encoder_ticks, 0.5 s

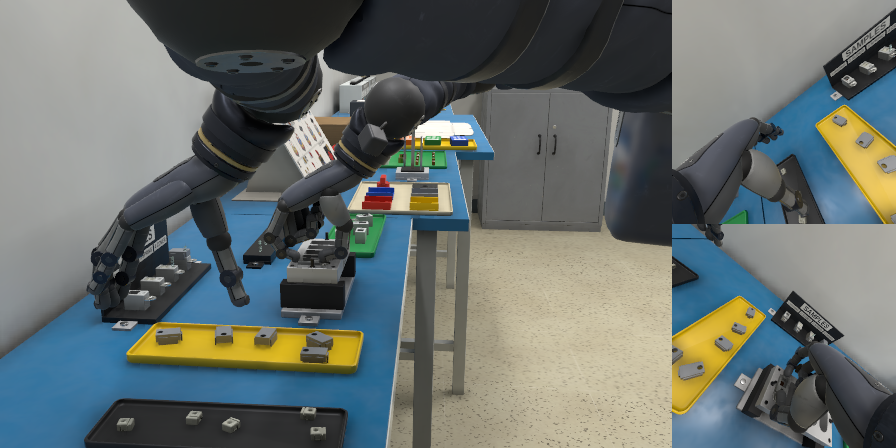R joints 83 24 -98 115 43 -73 81, 479 18 61, 0 1 -100, 94 34 0, 12, tips 18 27 107, 18 65 108, 6 45 63, -10 42 56, -22 42 51. L joints 104 65 -113 130 50 -77 92, 477 273 109, 0 0 -100, -95 -33 0, 96, tips 15 12 123, 21 -106 124, 4 -106 125, -13 -107 122, -28 -104 102. Torso joints 686. Base. Camera 73 739 331, 44 -86 -26, -89 -45 -1
2996,2323,930,3356,2536,1220,2964,12,18,27,107,18,65,108,6,45,63,-10,42,56,-22,42,51,3236,2791,758,3531,2615,1177,3091,96,15,12,123,21,-106,124,4,-106,125,-13,-107,122,-28,-104,102,686,0,0,2048

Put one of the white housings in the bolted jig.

2995,2324,930,3356,2535,1222,2965,14,18,25,107,18,67,108,6,45,63,-11,43,56,-21,42,52,3236,2791,758,3531,2615,1177,3091,96,15,12,123,21,-106,124,4,-106,125,-13,-107,122,-28,-104,102,686,0,0,2048
